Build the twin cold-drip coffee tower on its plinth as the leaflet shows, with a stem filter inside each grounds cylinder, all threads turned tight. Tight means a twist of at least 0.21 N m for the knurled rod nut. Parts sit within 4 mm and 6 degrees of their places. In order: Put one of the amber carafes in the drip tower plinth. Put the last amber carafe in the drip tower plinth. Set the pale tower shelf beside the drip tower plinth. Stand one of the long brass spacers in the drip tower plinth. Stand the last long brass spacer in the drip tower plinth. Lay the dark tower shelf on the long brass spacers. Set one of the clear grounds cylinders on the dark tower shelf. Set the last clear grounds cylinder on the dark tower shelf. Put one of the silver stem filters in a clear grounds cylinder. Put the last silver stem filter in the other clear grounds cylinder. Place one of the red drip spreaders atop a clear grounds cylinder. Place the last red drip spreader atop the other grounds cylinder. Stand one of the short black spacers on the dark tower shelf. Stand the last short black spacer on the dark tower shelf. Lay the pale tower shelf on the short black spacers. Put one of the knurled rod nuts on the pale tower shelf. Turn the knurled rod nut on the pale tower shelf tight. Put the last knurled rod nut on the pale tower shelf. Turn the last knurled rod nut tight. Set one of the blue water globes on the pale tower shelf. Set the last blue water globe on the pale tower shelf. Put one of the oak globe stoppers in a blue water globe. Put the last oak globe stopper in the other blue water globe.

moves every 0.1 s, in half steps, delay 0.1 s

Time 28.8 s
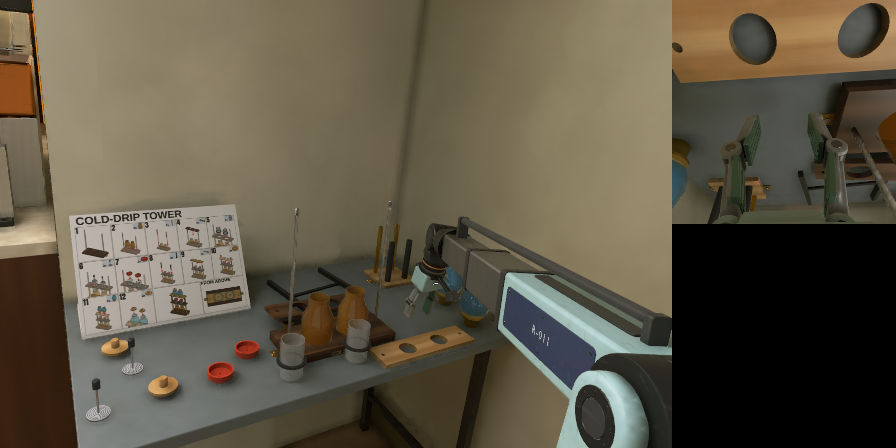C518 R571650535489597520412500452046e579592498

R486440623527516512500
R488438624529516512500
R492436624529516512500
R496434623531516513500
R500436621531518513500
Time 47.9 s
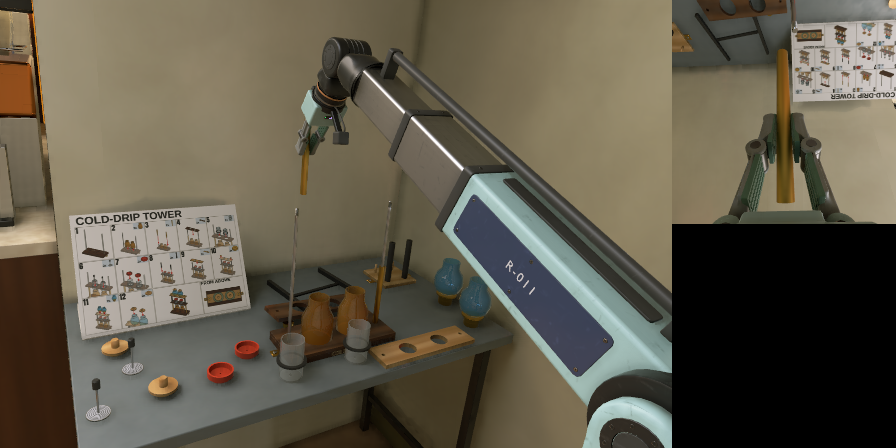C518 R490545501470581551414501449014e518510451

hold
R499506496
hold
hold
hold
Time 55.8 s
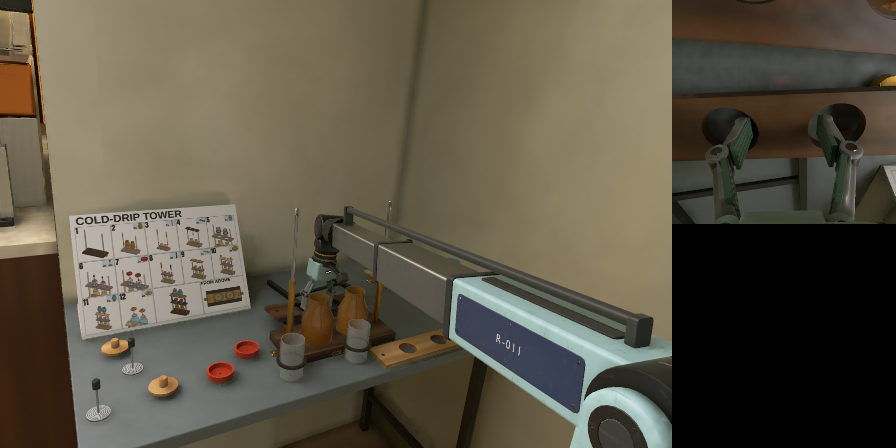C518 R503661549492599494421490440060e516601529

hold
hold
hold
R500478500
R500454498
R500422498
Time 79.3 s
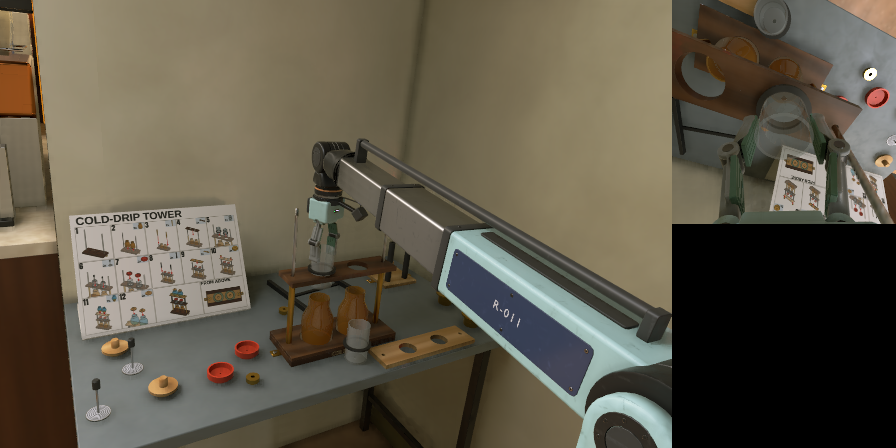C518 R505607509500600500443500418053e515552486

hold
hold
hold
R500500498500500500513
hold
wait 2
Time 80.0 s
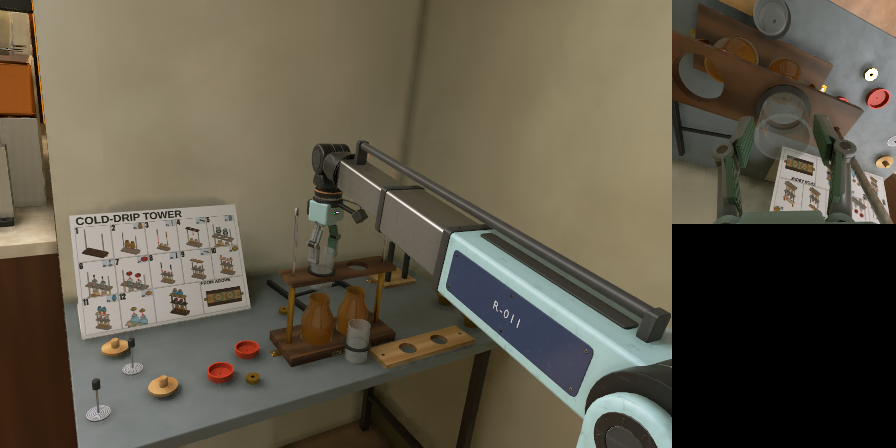C518 R505607509500600500443500418066e516552486

hold
hold
R500478500
R502456498
R520434491502508502500
R539432479503516505503
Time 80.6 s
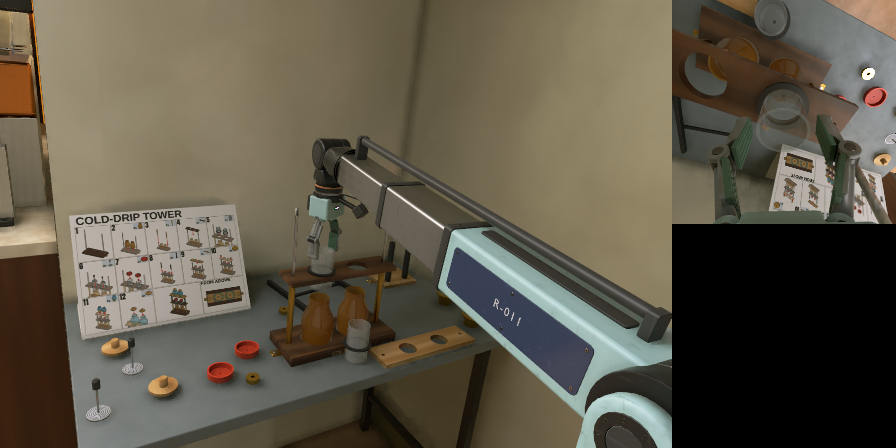C518 R505603509500600500443500418066e516550486

R570464464505528507500
R588510452507536507506
R592556451507544507500
R583588456509546507503
R567610467509548507500
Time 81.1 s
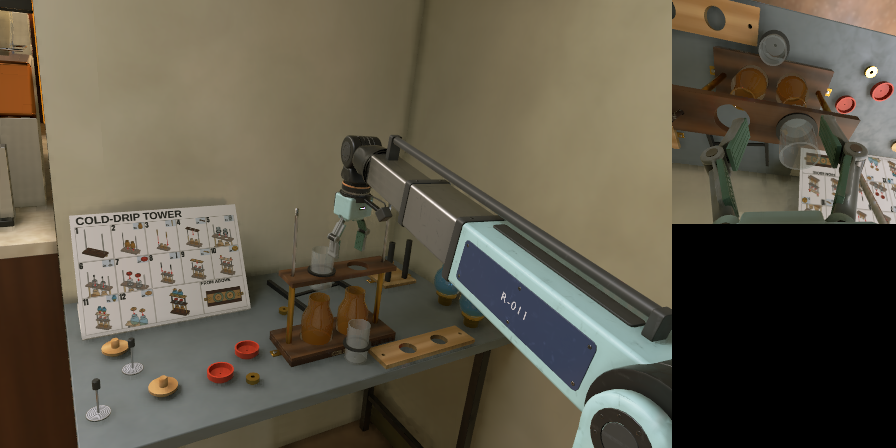C518 R522604500495600506423500436075e533550473

R552622477511546508500
R537622485511544506500
R524616491509538505500
R513600496508530503500
R507580497506522503500
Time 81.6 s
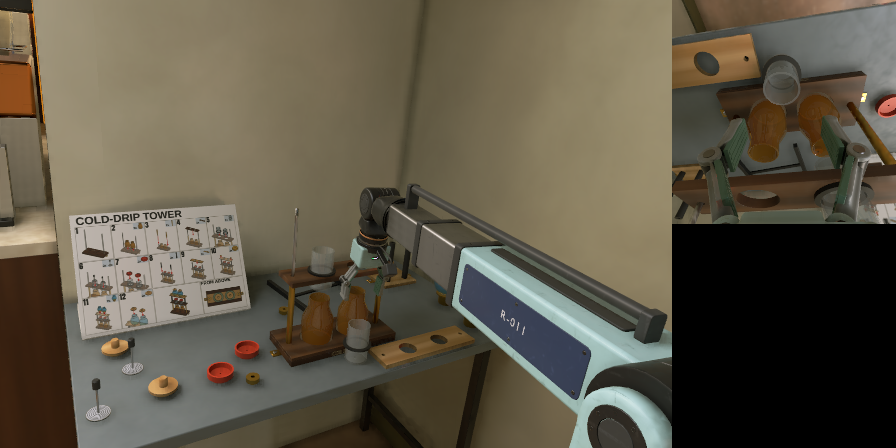C518 R529626497494599514409500459075e541568466

R502548498
hold
R500508500
R500502500
hold
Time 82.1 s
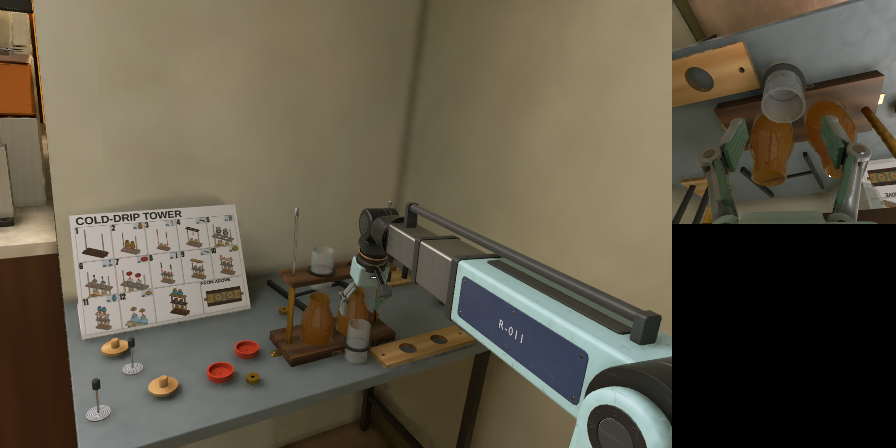C518 R530634496494599516406500466075e542577464

hold
R500518500
R500536500
R500550500
R500552500
R500548500
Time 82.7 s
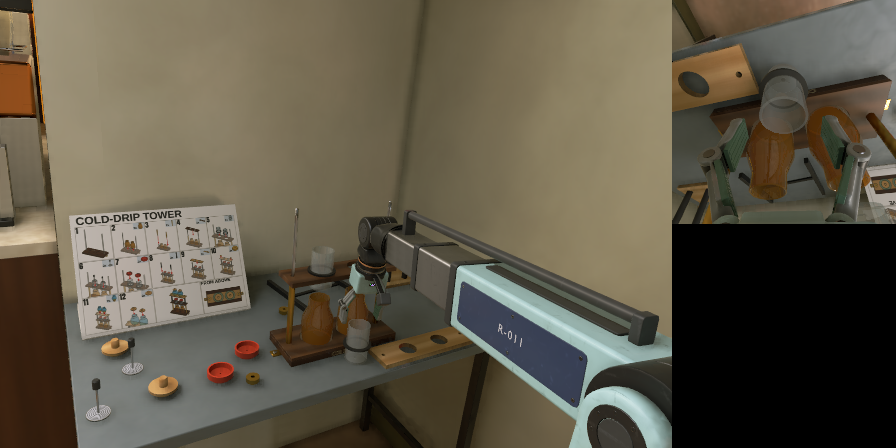C518 R530640496494599516406500466075e542580464

R500538500
R500524500
hold
R500504500
R500500500500500500466
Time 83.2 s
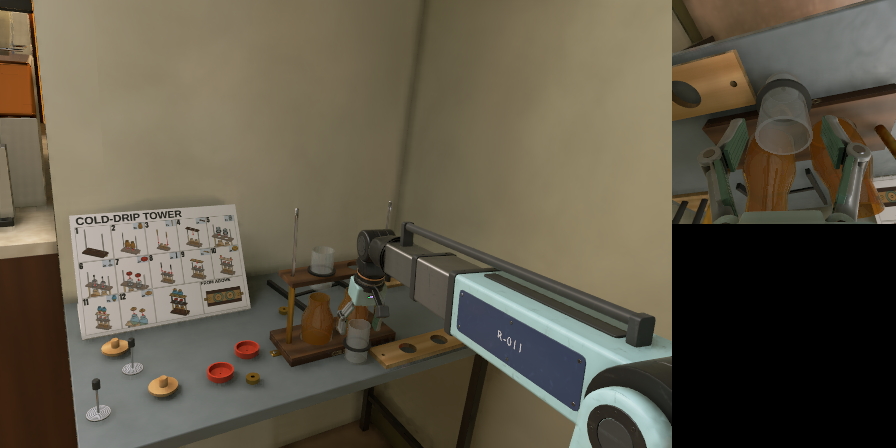C518 R530646496494599516406500466075e542587464

R500500500
hold
hold
hold
hold
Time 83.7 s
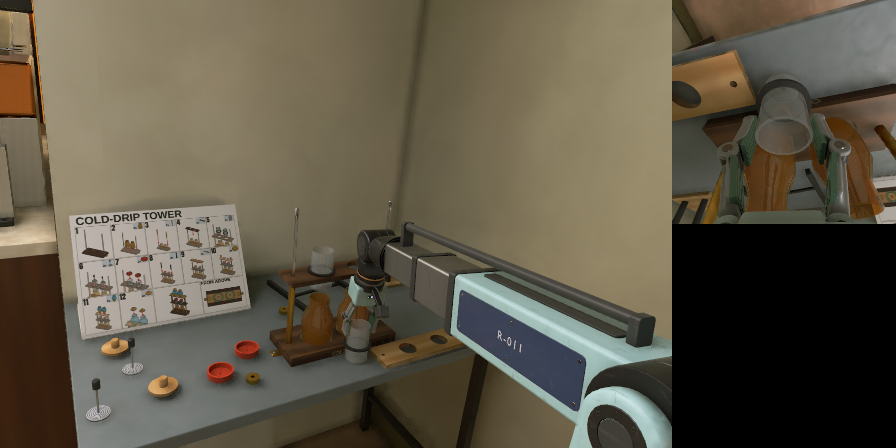C518 R530646496494599516406500466053e542587464

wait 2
R500478500
R500454500
R506424499
R512404498500502500500
R518384501
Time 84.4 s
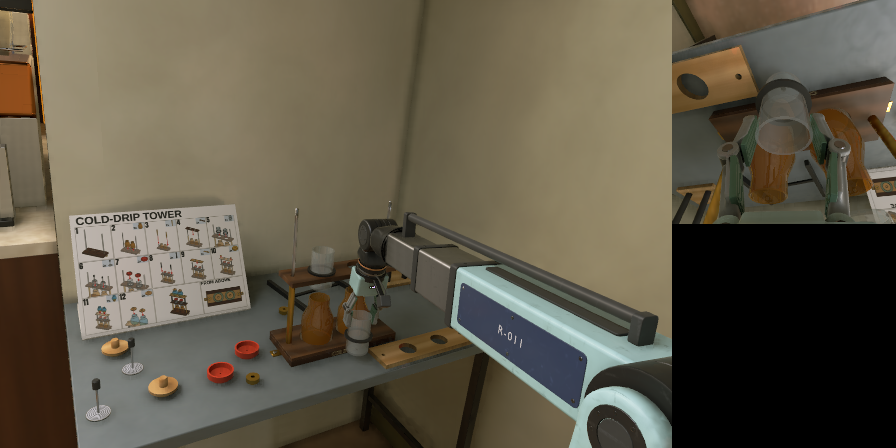C518 R530638496494599516406500466053e542582464

R522372501500504500500
R522364503500504500500
R519362509500504500500
R509362522
R499366536
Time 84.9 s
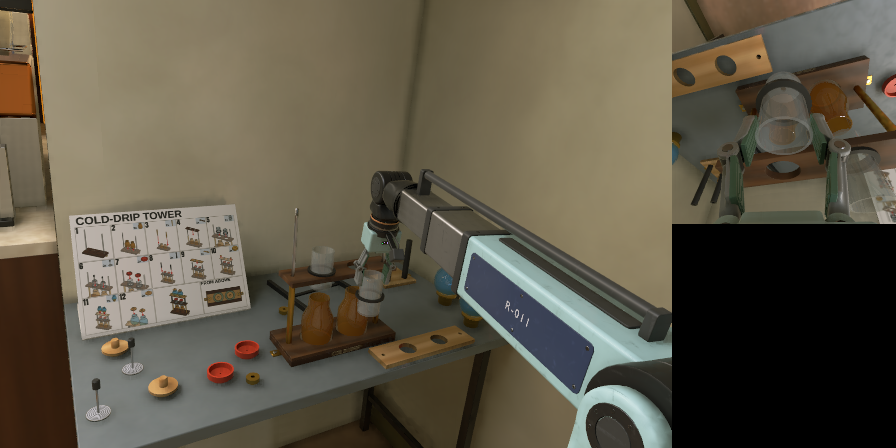C518 R534608498494599516405500469053e545554465

R485380558
R476402581
R468440596
R467478600
R471510585
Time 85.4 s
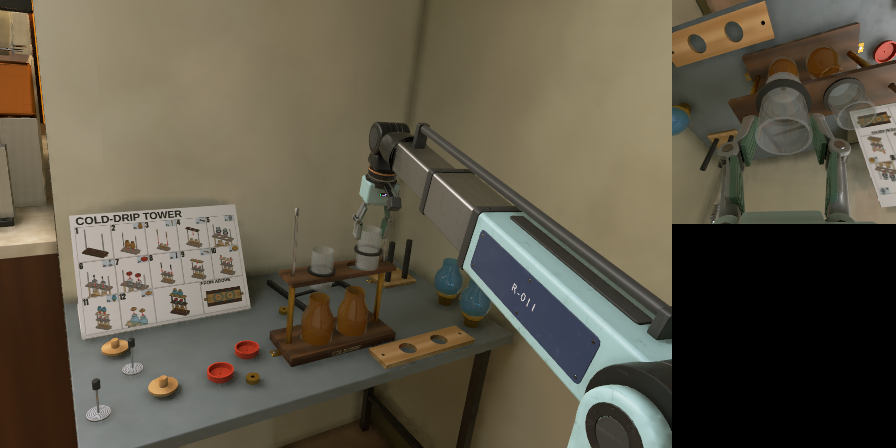C518 R530590514494599516405500469053e540539481

R479526562
R489524535
hold
hold
hold
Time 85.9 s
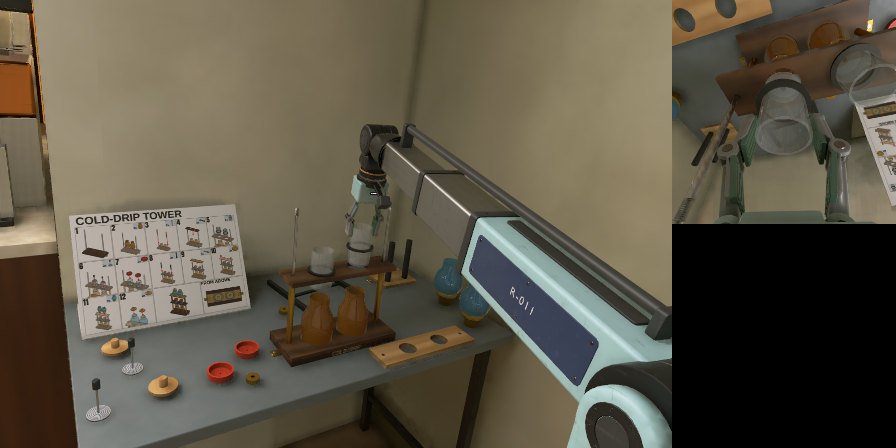C518 R527594522494599516405500469053e538542489

hold
R500502502
R500506502
R500510502
R500512500
R500514500
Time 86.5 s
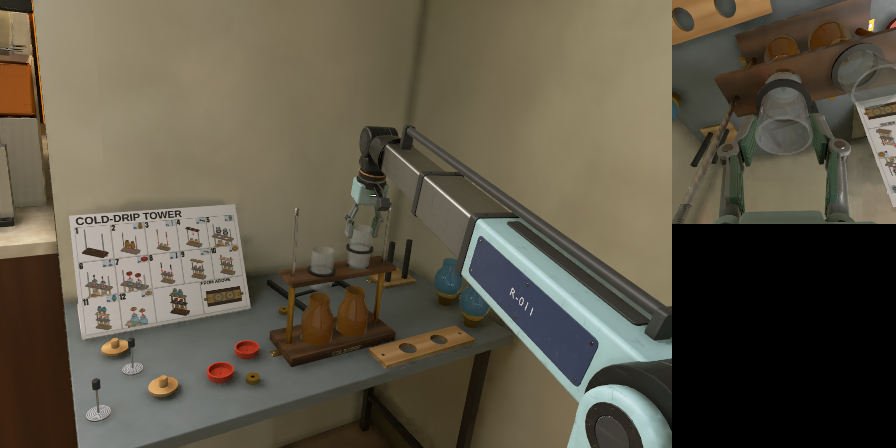C518 R527595522494599516405500469053e538543489

R500514500
R500510500
R500506500
hold
hold
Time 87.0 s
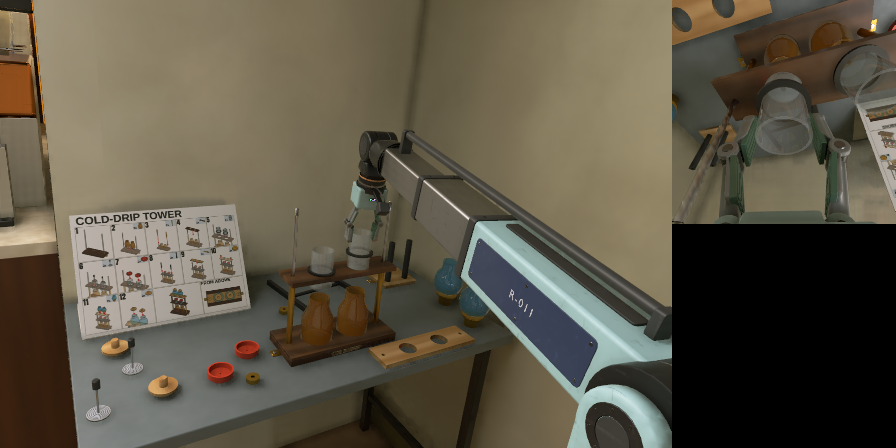C518 R527598522494598516405500469053e538545489

hold
R500510500
R500520500
R500532500
R500538498
R500536498
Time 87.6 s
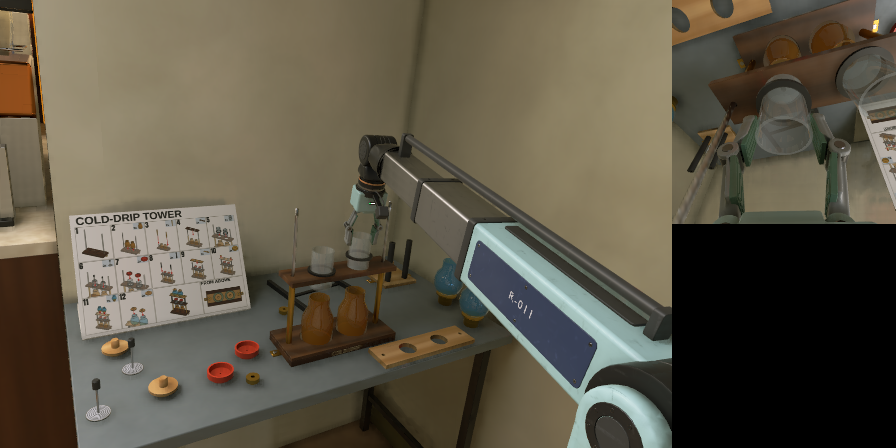C518 R527600522494599516405500469053e538547489

R500530500
hold
R500508500
hold
hold
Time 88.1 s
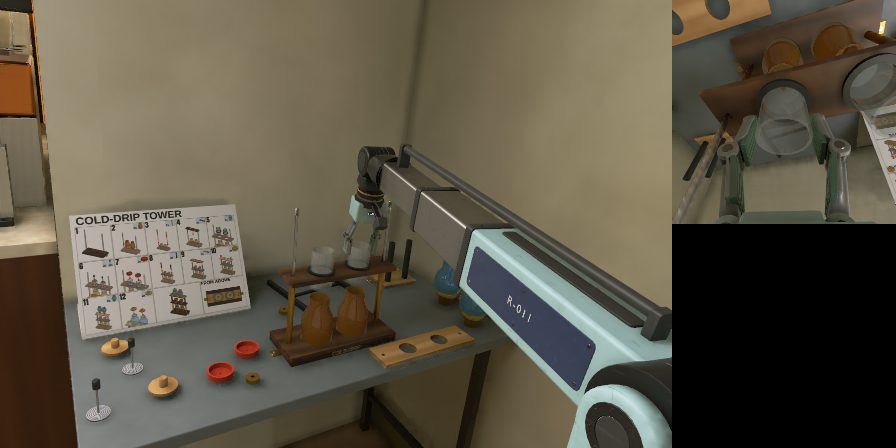C518 R527606522494599516405500469053e538552489

R500500500500502500513
hold
hold
hold
hold
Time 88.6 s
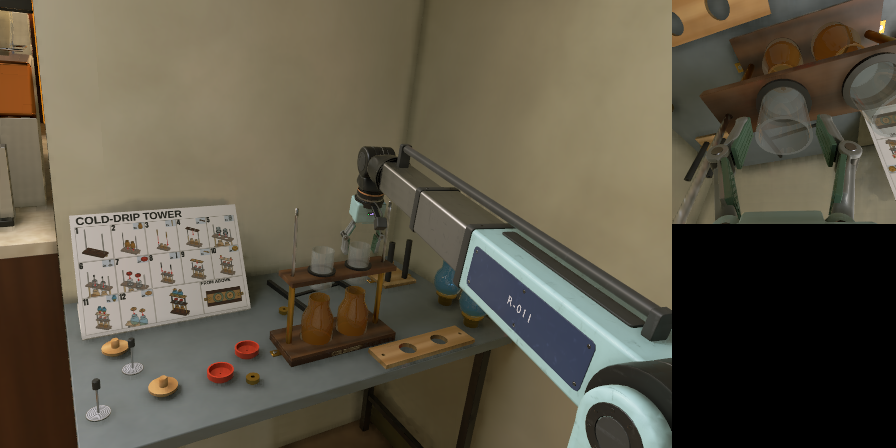C518 R527606522494599516405500470066e538552489

hold
R500480500
R497458495
R485444478500498500500
R468446455498498500492
R446456429498496498500
R430466411496496497483
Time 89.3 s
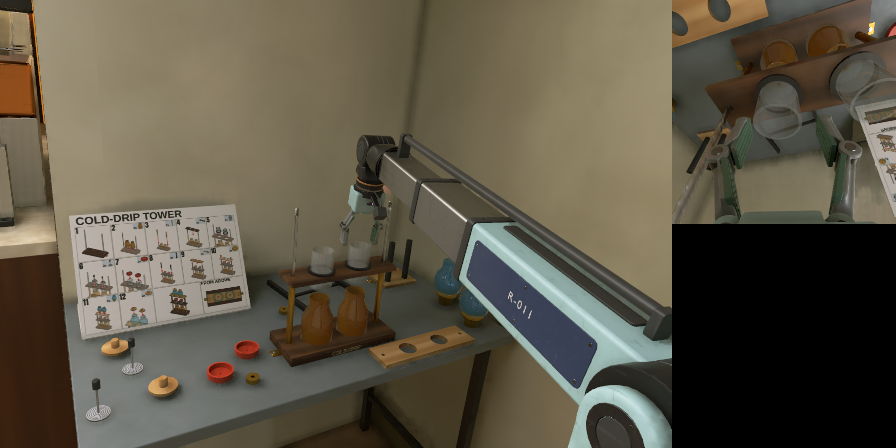C518 R525599519494599516405500469066e536546486

R416474401496494497500
R410482400496494499493
R403492405496494499500
R396498412496494499500
R388506421494494499500
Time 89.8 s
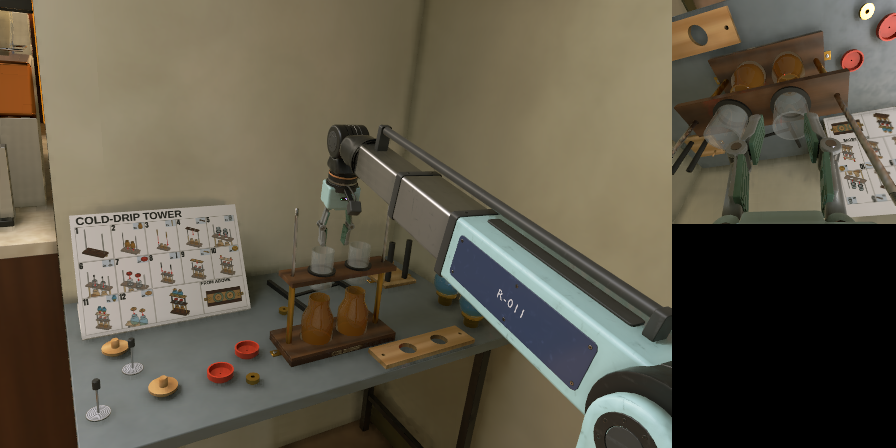C518 R508593500495599514406500465042e522541470

R383516432494494499500
R377526444494494499500
R375536455494494499500
R374544465494494499500
R375552474494492499500
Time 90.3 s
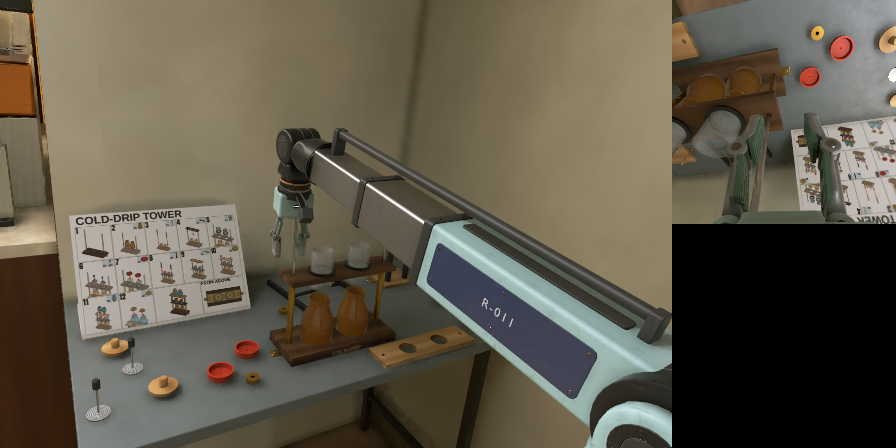C518 R484597486496599510408500461042e500544460

R374556479494492497500
R375560484494492497500
R377562486
R379562484496494499500
R379564482496494499500
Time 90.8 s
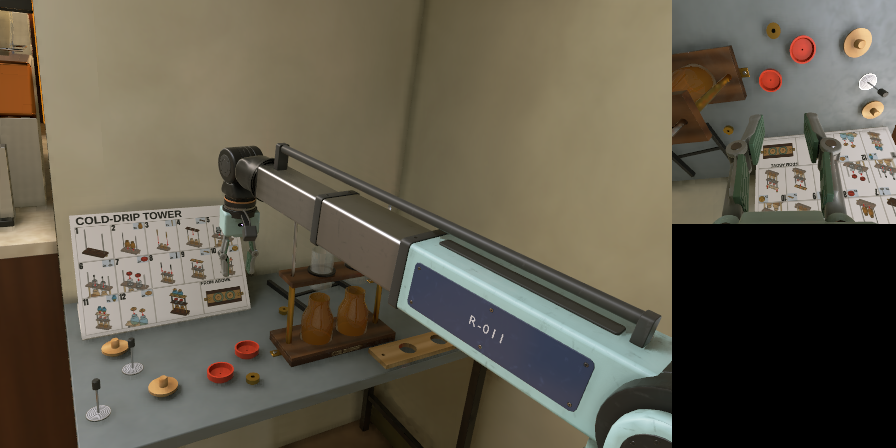C518 R455610481498600506410501457042e471556459

R379564482496494499500
R380566478496494499500
R380566476494494499500
R381566472494494497500
R383564471496494497500
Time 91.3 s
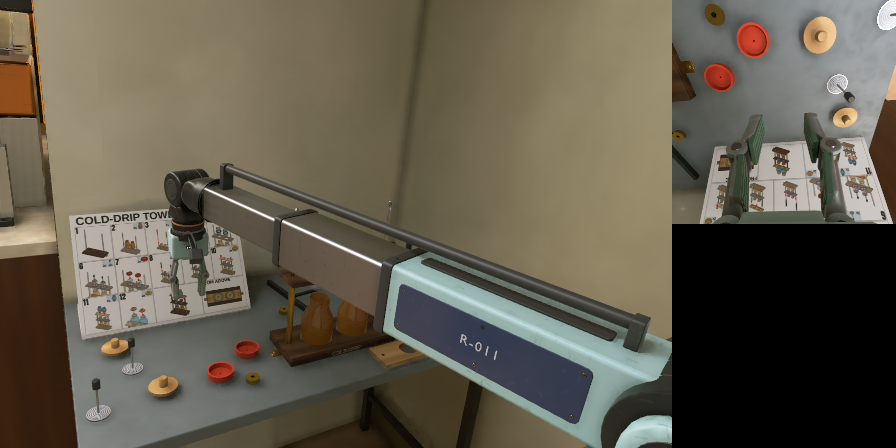C518 R430624477499600503412500453042e446568458

R392562468
R404556468498496500500
R423550471498496500500
R443542477
R466528487
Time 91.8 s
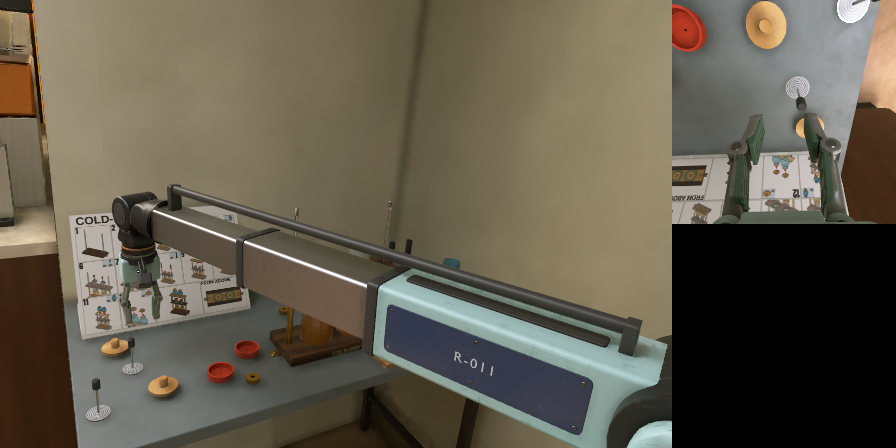C518 R409636470500600501414501450042e428578454

hold
hold
hold
hold
R500520500
R502540500
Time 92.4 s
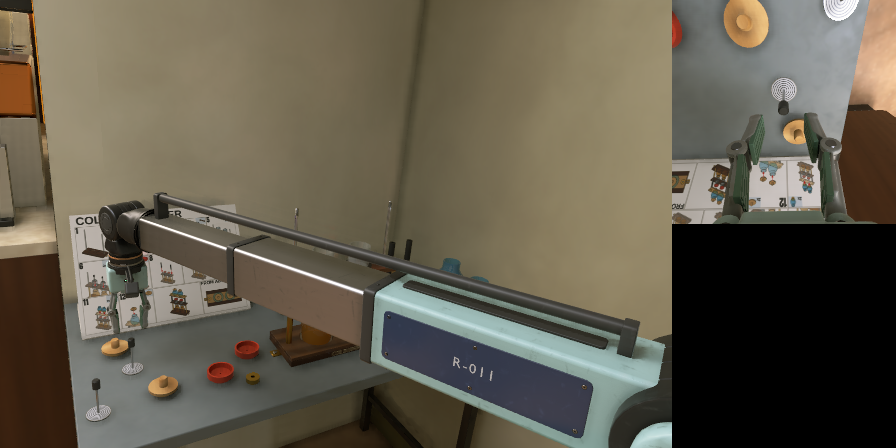C518 R406638469500600501414500449042e426580454

R500552500498500500500
R500546500
R500530500
hold
hold
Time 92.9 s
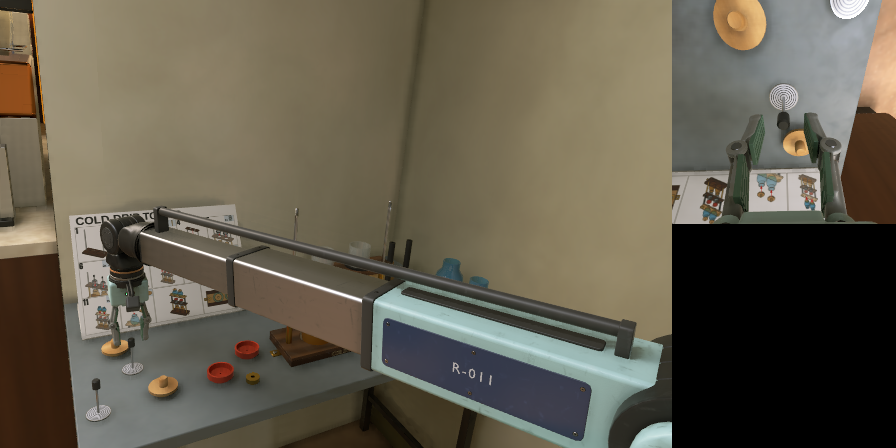C518 R406647469500600500414500449042e426588454

R500500500500500500460
R500500500500500500460
R500500500500500500460
R500500500500500500469
hold
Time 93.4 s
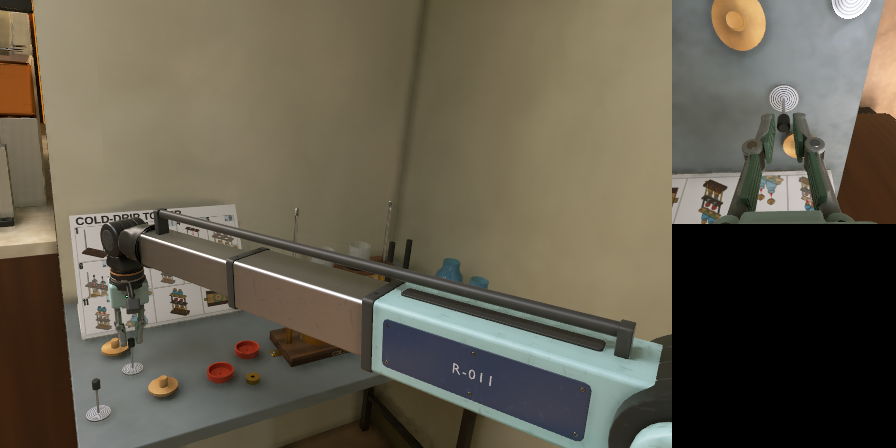C518 R406647469500600500414500449013e426588454

hold
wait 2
R500480500
R506458501
R527440506
R553432510
